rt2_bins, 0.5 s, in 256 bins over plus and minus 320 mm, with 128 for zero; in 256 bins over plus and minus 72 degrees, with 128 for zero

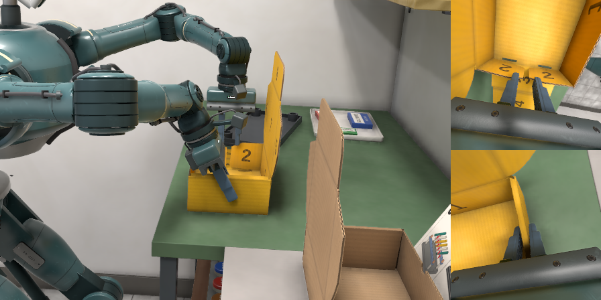R 485 -107 843, 48 2 -88, 2 -100 -1, 13. L 476 138 877, 1 -1 -100, -100 0 -1, 26. Base. Camera 485 -1195 1293, -1 95 -32, 100 3 5

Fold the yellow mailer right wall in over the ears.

0 129 128 117 129 111 128 234 128 128 128 128 128 128 188 128 128 128
